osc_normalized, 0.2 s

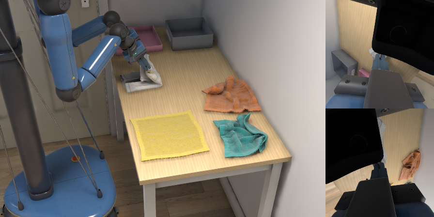R 446 -50 115, 54 3 -84, 84 -5 53, 4. L 449 62 115, 53 -6 -85, -85 2 -53, 4. Base. Camera -22 -1614 1093, 26 76 -60, 94 -33 0

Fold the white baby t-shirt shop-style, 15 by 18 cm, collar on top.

[-0.103, 0.000, -0.079, -0.001, -0.077, 0.013, 0.89, -0.103, 0.001, -0.081, -0.016, -0.071, 0.001, 0.91, 0.000, 0.000, 0.000]
